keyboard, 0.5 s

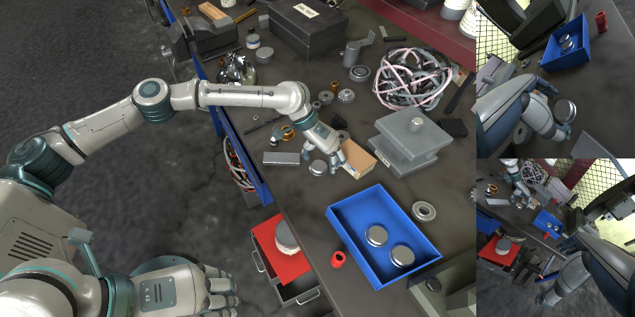R -130 441 64, 0 100 0, 97 0 25, 93, tips 15 -10 122, 21 103 119, 4 105 123, -13 105 119, -28 101 98. L 145 654 425, 0 100 -1, -83 1 56, 67, tips 15 -7 122, 24 -88 123, 6 -88 123, -9 -31 78, -18 -33 70. Camera 683, -12 81 57, 99 14 0

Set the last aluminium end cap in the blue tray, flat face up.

L> d1 f11
